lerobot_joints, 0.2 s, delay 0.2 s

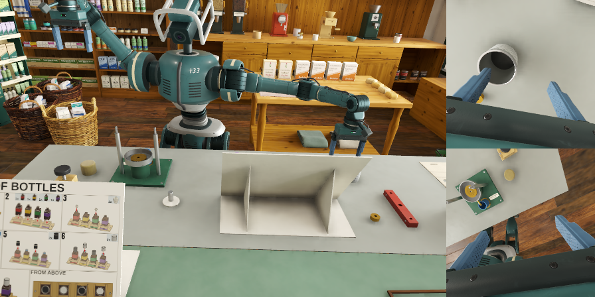R joints -13 142 42 79 -40 112 -155, 373 -303 464, 0 0 -100, 0 -100 0, 110. L joints 111 108 -100 75 82 -98 -19, 225 704 107, 1 -1 -100, 23 -97 1, 94. Torso joints 388. Base. Camera 1364 476 688, -86 -19 -47, -24 97 3
{"right_j1.pos": -12.9, "right_j2.pos": 142.2, "right_j3.pos": 41.6, "right_j4.pos": 79.1, "right_j5.pos": -39.8, "right_j6.pos": 111.7, "right_j7.pos": -154.5, "right_grip.pos": 100, "left_j1.pos": 110.9, "left_j2.pos": 107.5, "left_j3.pos": -99.5, "left_j4.pos": 75.3, "left_j5.pos": 82.3, "left_j6.pos": -98.1, "left_j7.pos": -19.1, "left_grip.pos": 86, "t1.pos": 388.3, "forward.pos": 0.0, "left.pos": 0.0, "turn_left.pos": 0.0}

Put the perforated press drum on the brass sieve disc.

{"right_j1.pos": -12.9, "right_j2.pos": 142.2, "right_j3.pos": 41.6, "right_j4.pos": 79.1, "right_j5.pos": -39.8, "right_j6.pos": 111.8, "right_j7.pos": -154.5, "right_grip.pos": 100, "left_j1.pos": 111.7, "left_j2.pos": 102.4, "left_j3.pos": -101.6, "left_j4.pos": 59.9, "left_j5.pos": 81.7, "left_j6.pos": -95.5, "left_j7.pos": -29.3, "left_grip.pos": 86, "t1.pos": 388.4, "forward.pos": -0.1, "left.pos": -0.2, "turn_left.pos": 0.0}
